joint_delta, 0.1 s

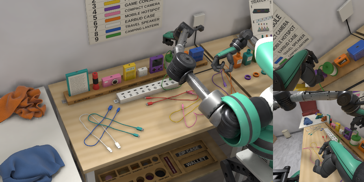R joints 57 28 -33 96 99 -89 7, 444 -22 172, -61 35 -71, 51 86 -1, 10, tips 18 29 107, 18 65 108, 6 43 74, -10 40 66, -22 40 59. L joints 116 17 -114 60 80 -53 50, 733 91 162, 8 4 -100, -100 1 -8, 11, tips 17 -28 106, 18 -66 108, 6 -44 74, -10 -40 66, -21 -39 59. Torso joints 201. Base. Camera -656 928 1324, 67 -31 -67, -41 -91 1

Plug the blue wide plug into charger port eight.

R503503495500503504499499t500500500i500500500m500500500r500500500l500500500 L562577478648487481562499t500500500i500499500m500500500r500500500l500500500 B500500500
